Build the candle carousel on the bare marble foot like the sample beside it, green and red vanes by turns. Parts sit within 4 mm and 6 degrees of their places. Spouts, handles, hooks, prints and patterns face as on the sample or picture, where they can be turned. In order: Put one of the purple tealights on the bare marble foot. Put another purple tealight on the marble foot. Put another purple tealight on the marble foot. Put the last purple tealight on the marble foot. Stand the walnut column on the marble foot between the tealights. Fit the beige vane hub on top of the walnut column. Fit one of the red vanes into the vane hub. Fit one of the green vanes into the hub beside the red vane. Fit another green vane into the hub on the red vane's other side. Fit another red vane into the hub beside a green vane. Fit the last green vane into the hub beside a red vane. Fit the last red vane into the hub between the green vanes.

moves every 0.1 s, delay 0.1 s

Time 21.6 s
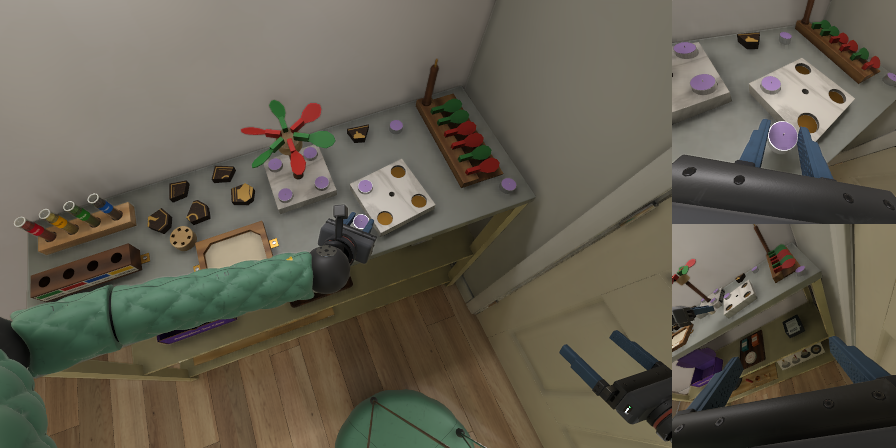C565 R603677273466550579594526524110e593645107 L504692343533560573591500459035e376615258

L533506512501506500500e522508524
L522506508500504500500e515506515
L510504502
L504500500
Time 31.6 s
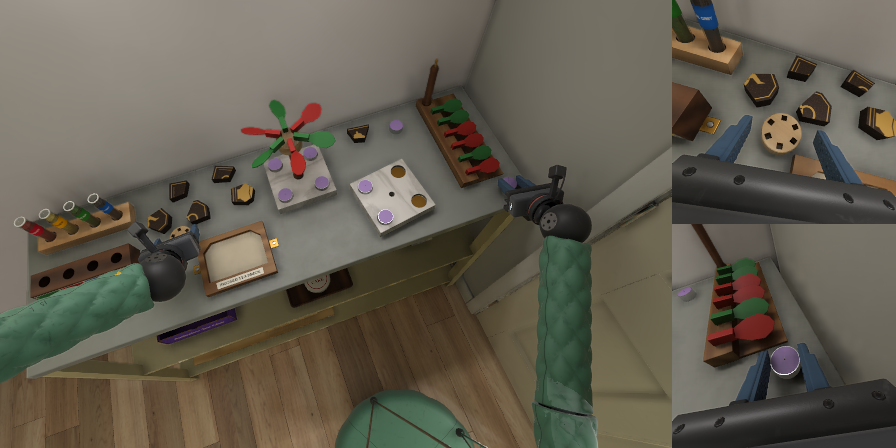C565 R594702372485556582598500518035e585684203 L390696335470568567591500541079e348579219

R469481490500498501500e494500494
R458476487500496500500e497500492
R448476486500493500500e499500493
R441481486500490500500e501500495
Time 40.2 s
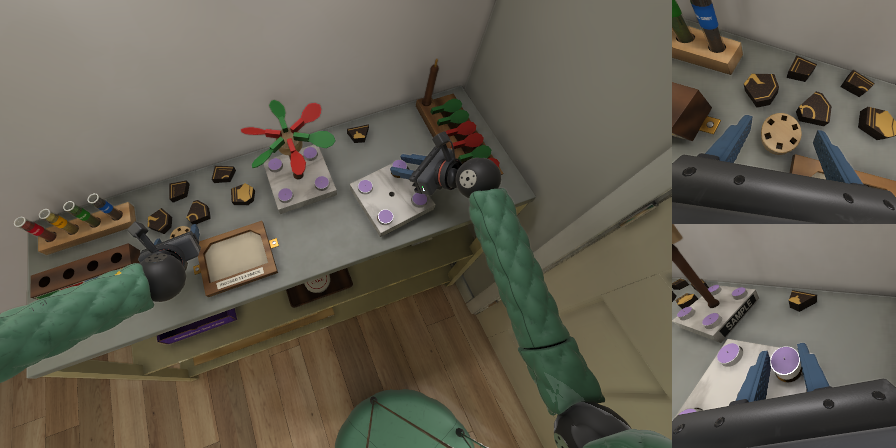C565 R524694381432551552561500580035e598682232 L390696335470568567591500541079e348579219

R501506499
R501505499
R501505499
R501505499
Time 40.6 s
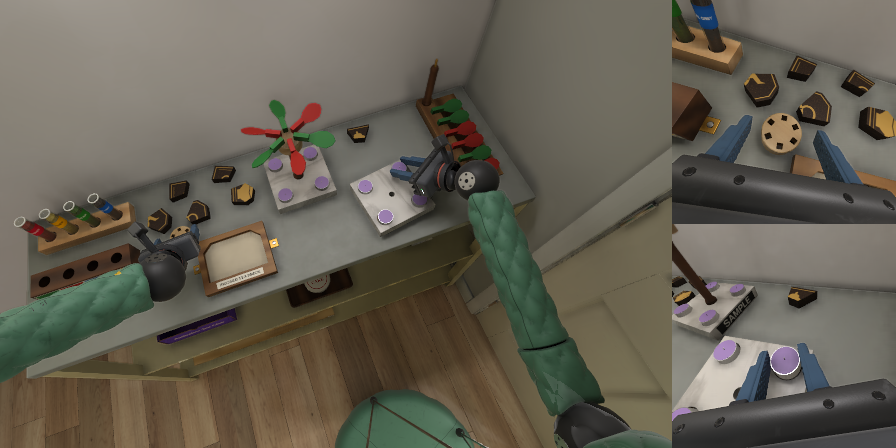C565 R524697381432551552561500580035e598682232 L390696335470568567591500541079e348579219

hold
hold
hold
R501499499500500501520
hold
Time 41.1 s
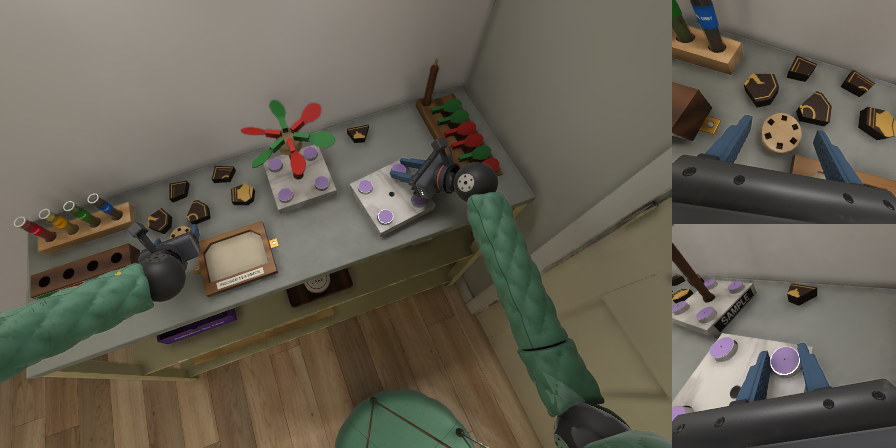C565 R524699381432551552561500580035e598682232 L390696335470568567591500541079e348579219

hold
hold
hold
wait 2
R501492500501500500491
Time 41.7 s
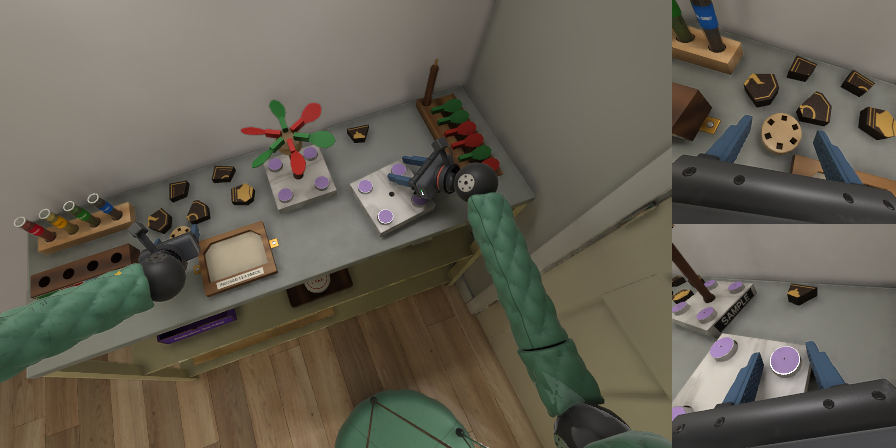C565 R524699381431551552561500580055e598682232 L390696335470568567591500541079e348579219

R501485501
R504480504500501500500
R507479509500502500500e499497514
R514478521500506500500e496496520
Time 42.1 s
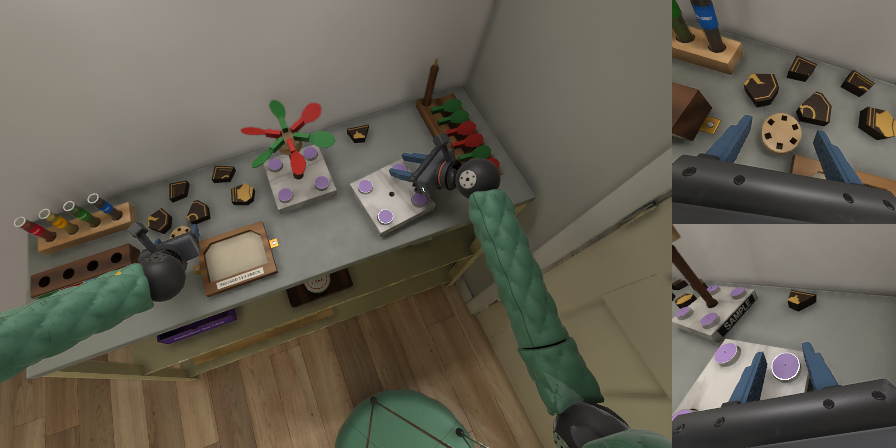C565 R524694382432551553561500579046e598682232 L390696335470568567591500541079e348579219

R521481532500510500500e491494525
R529487544500514500500
R534494553500517500500
R537500557500518500500
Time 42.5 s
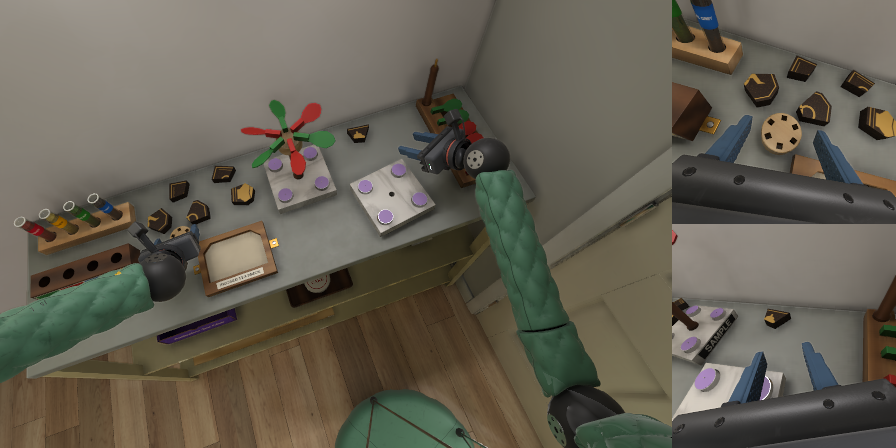C565 R532687395439551561571500571046e595680240 L390696335470568567591500541079e348579219

R535502555500517500500e483486538
R533502552500514500500e489484540
R529503546500510500500e494483539
R522502537500507500500e497484535
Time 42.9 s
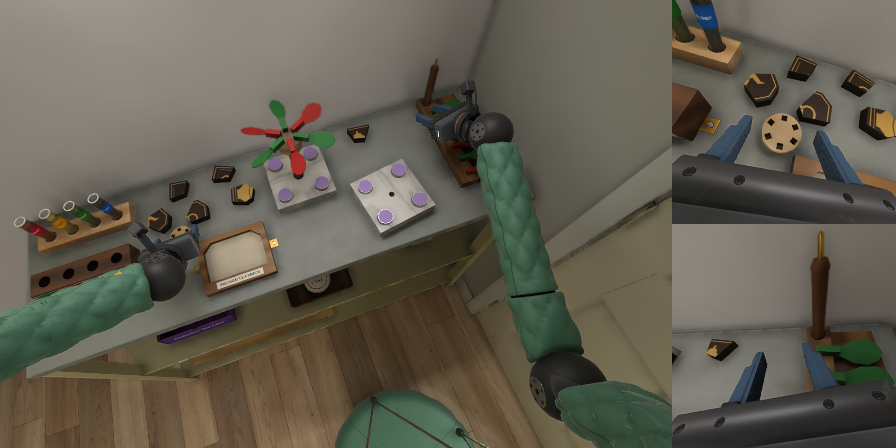C565 R545688419454551573585500553046e589675254 L390696335470568567591500541079e348579219

R516501527
R508499513
hold
hold
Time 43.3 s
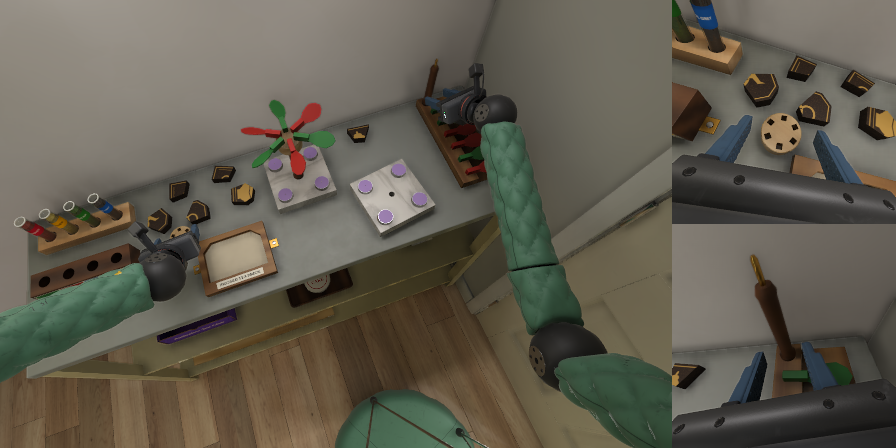C565 R552689431459551575588501548046e590671264 L390696335470568567591500541079e348579219

hold
R499504503
R497509507500501499500
R494511511
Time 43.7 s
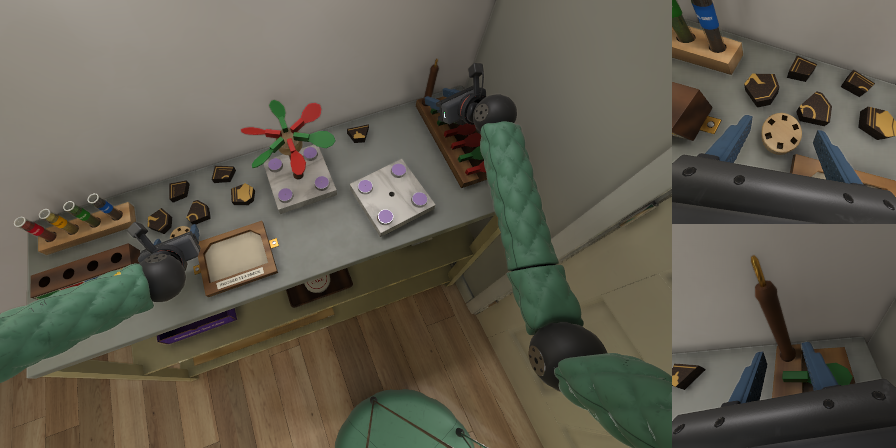C565 R551690431459551575588500548046e589670264 L390696335470568567591500541079e348579219

R493512513
R494509513
R495505511
R498502505
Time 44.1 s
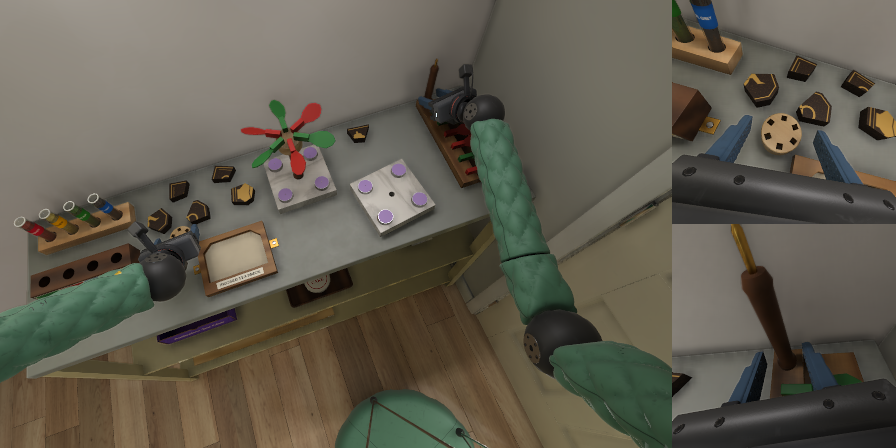C565 R548695437460552576588500547046e587667269 L390696335470568567591500541079e348579219

L501498498
hold
R501498499
R501498500501500500464
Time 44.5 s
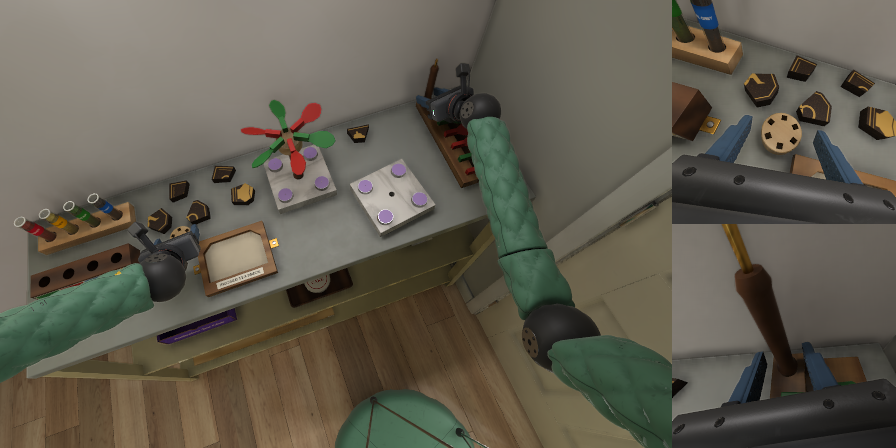C565 R547696438460552576588500547046e586666271 L390696335470568567591500541079e348579219

hold
R501498499500500500500
hold
hold
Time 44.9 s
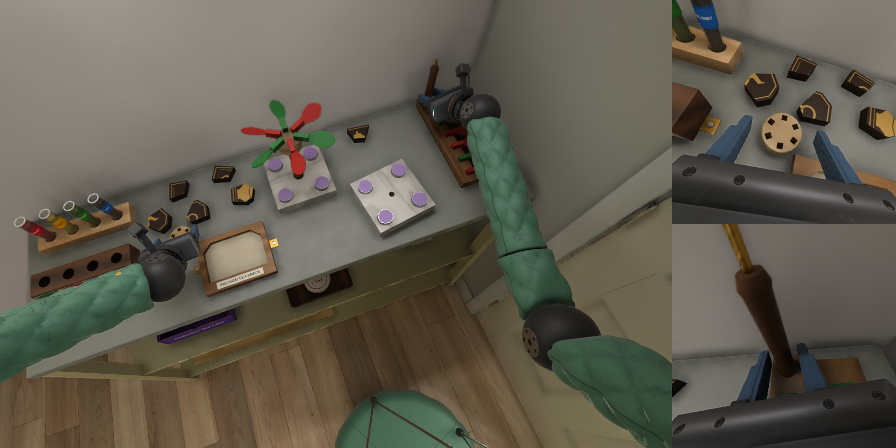C565 R547696439460551576588499547022e586666271 L390696335470568567591500541079e348579219

hold
hold
R501499499500500500492
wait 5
R501490499
R501482499
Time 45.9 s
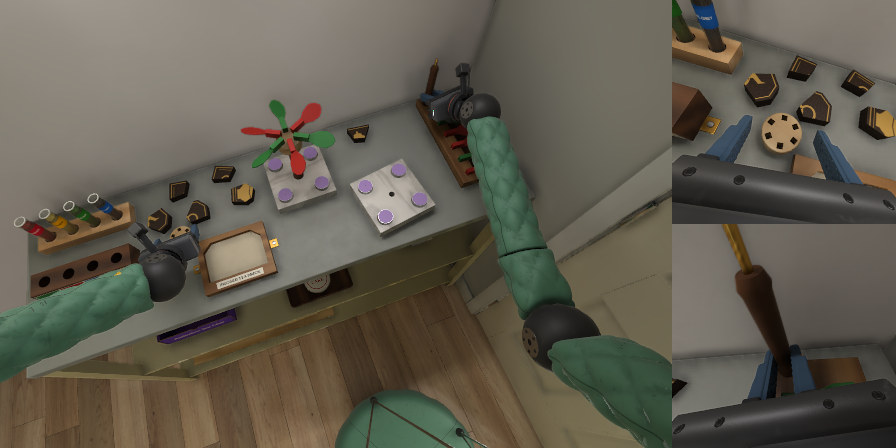C565 R547696439460552576588499547018e586666271 L390696335470568567591500541079e348579219

R500477498e500496506
R500478496
R498481491500499500500
R494482485500498501500
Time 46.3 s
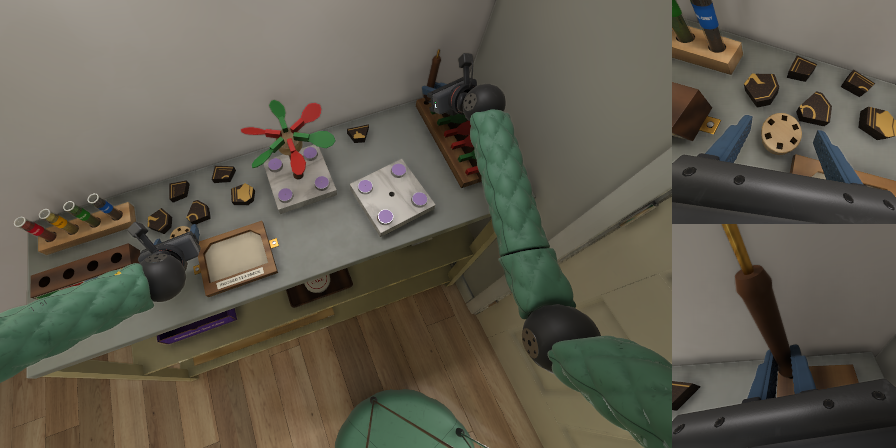C565 R547688438460552576588499547018e586666271 L390696335470568567591500541079e348579219

R488481472500496501500
R483481459500495500500
R479483448500495500500e494516466
R477487442500495500500e495517461
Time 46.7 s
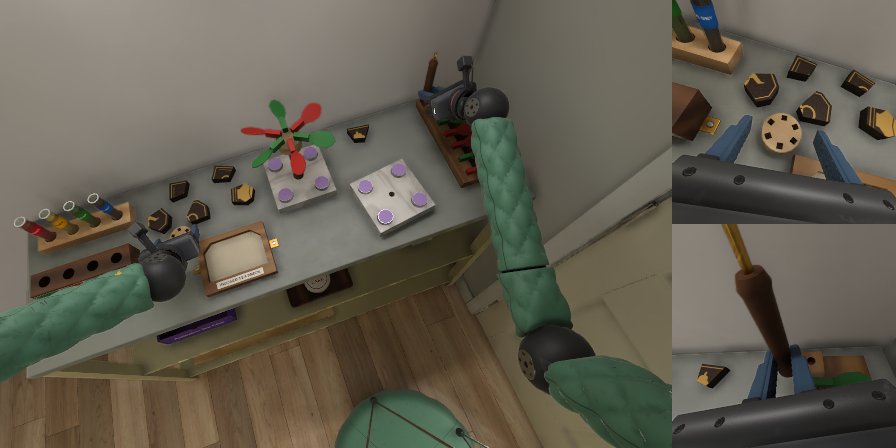C565 R542681425456552573586499552018e585671262 L390696335470568567591500541079e348579219

R478492440500495501500e495516458
R478496440500495501500e494514457
R478500441500495500500e494512457
R478503443500495500500e495510457
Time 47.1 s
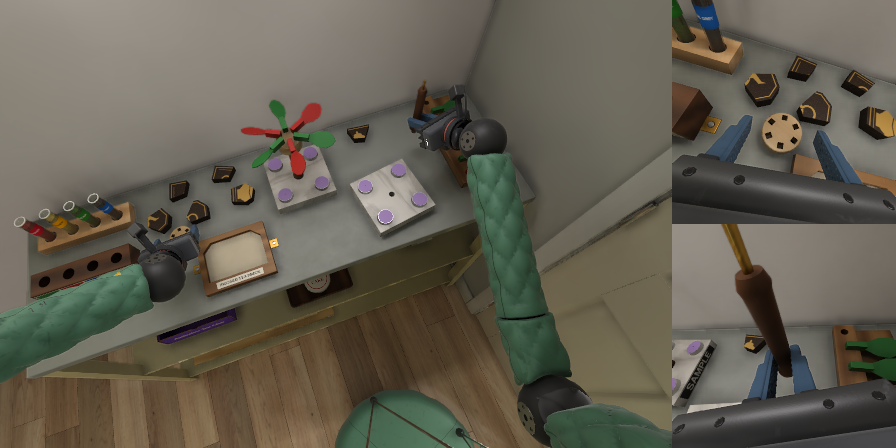C565 R533678400451552570582500557018e583678243 L390696335470568567591500541079e348579219

R479507445500495501500e496509458
R480511446500495501500e497508459
R481516451500495500500e499506463
R483519457500496500500e500503468
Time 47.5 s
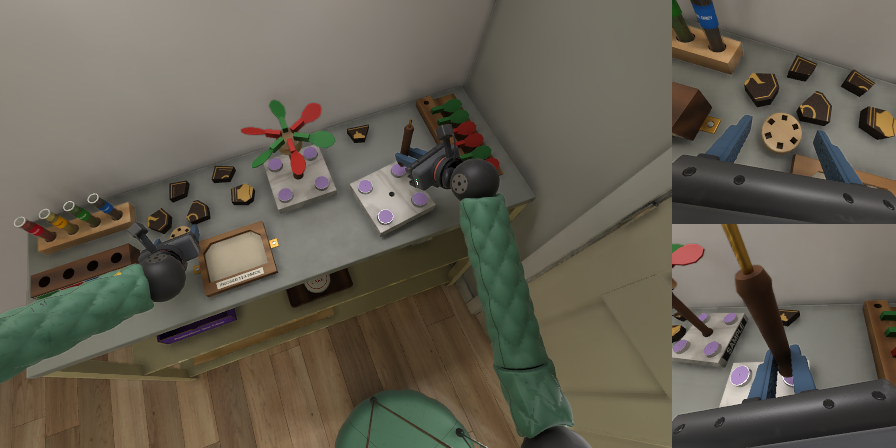C565 R524682377446552567578500563018e583683223 L390696335470568567591500541079e348579219

R488519469499497500500
R492515479
R496508489500498500500
hold
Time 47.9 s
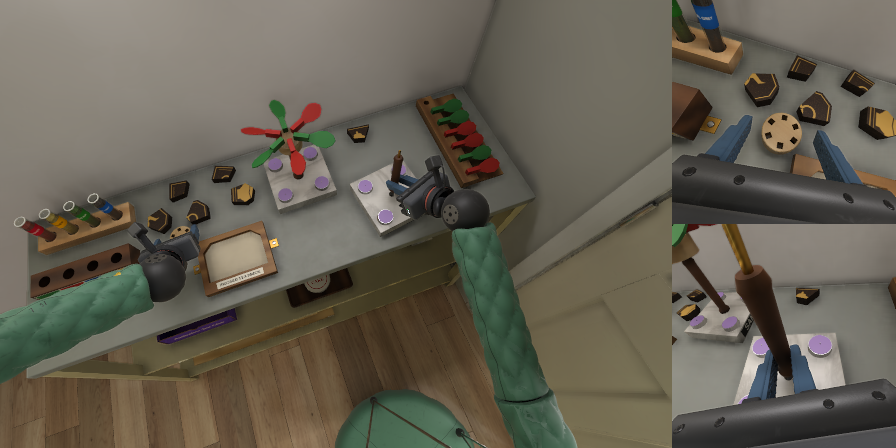C565 R519689365444552564576500566018e583684211 L390696335470568567591500541079e348579219

hold
hold
hold
hold
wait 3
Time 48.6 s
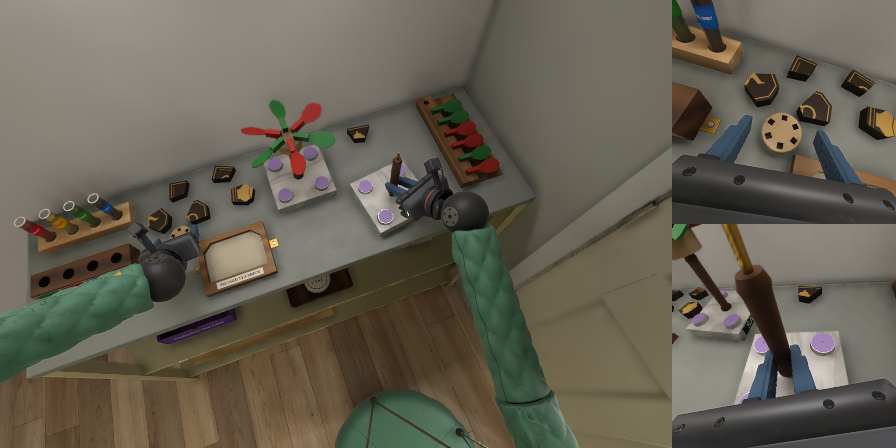C565 R519689365444552564575500566018e584684210 L390696335470568567591500541079e348579219

R501499499
R501502499
R501504499501501501500
R501504499
R501504499
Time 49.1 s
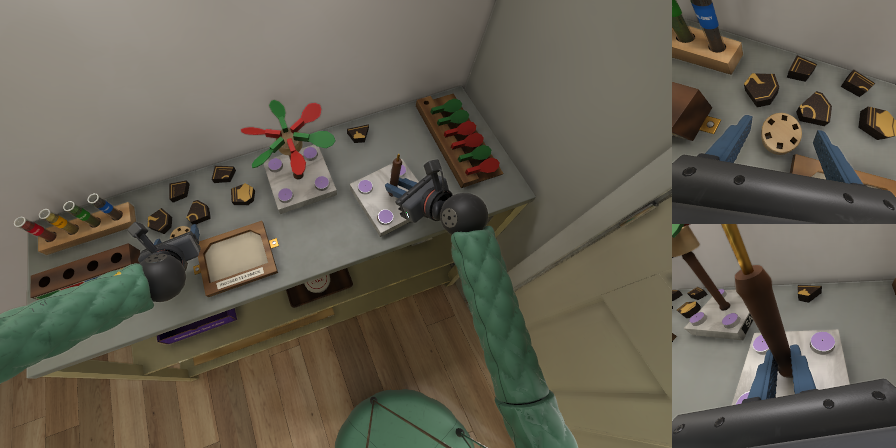C565 R519691365444551565575500566018e584684210 L390696335470568567591500541079e348579219

R501505499
R501506499
R501506499
R501505499
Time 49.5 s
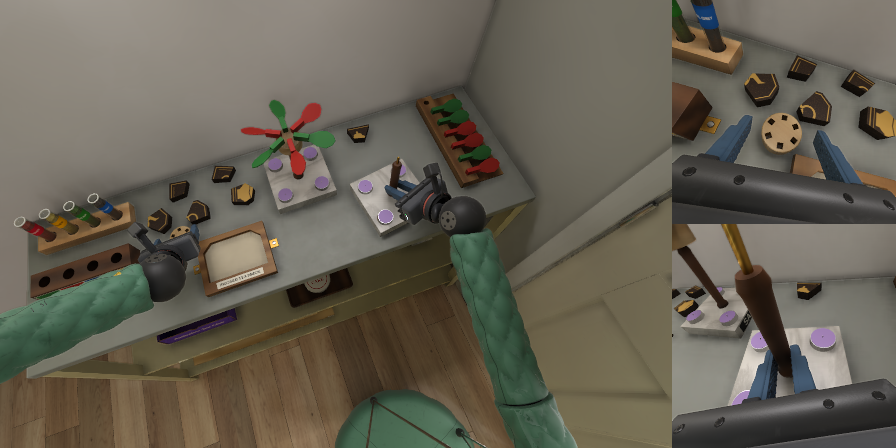C565 R519693365444551565575500566018e584684209 L390696335470568567591500541079e348579219

R501505499
R501505499
R501505499
R501505499
